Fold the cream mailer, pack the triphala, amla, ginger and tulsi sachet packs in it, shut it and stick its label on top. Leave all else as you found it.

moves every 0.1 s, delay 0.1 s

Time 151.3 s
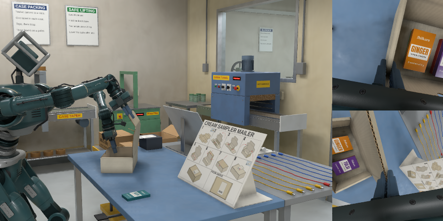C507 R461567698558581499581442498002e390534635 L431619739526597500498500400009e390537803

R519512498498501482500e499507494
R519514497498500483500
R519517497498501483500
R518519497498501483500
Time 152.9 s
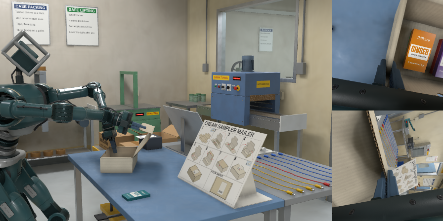C507 R472578698594535498535406499002e390546631 L431619739526597499498500400009e390537803

R468487501500500507500
R466490501500500507500
R464494501500500507500
R464498501500500507500
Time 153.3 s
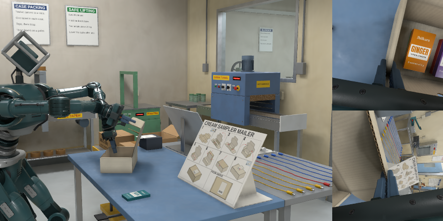C507 R457571698590543498543410499002e388541627 L431619739526597499498500400009e390537803

R468502501500500507500e498494497
R473505501500500506500e498493497
R480506501500500505500e499497499
R487506500500500505538 L500500500500500500526
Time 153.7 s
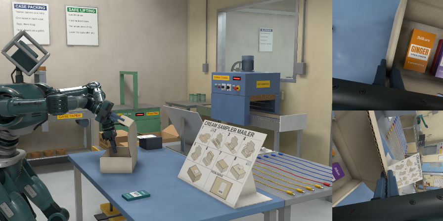C507 R445571698588548498548412498002e387539625 L431619739526597499498500400009e390537803

R502501500500500505500
R513495499500500504500
R511494499
hold
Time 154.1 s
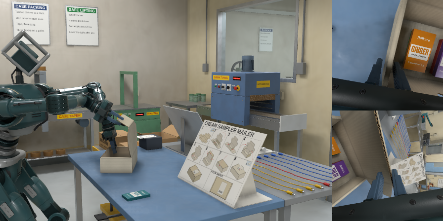C507 R446570698585552498552415498029e388538625 L431619739526597499498500400034e390537803

hold
hold
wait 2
R487489501500500507505 L501483500500500500503
R474478499501500515508 L501465501500502500505
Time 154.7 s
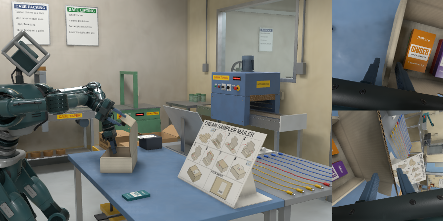C507 R446569698584554498554416499040e387537625 L431618739526597500498500400035e389535803

R469478487503499521500 L503458509499510501500
R473487472505498525497 L506460518499519503500
R482498457507497526500 L509467525499525504500e482490527
R490508447508496525497 L510475529498529505500
